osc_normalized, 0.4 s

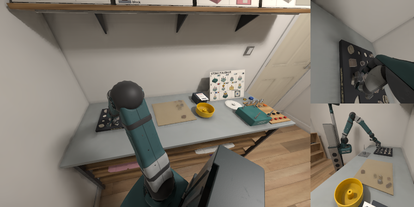R 584 -124 810, 1 -20 -98, 100 2 0, 10, tips 15 29 124, 15 64 126, 6 44 63. Base. Head -51 39. Camera -6 106 1443, 49 -60 -63, -78 -63 0

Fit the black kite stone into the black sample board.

[-0.005, -0.003, -0.022, 0.009, 0.009, -0.014, 1.00, 0.000, 0.000, 0.000, 0.000, 0.000, 0.000, 0.000, 0.000, 0.000, 0.000, 0.000, 0.000, 0.000, 0.000]
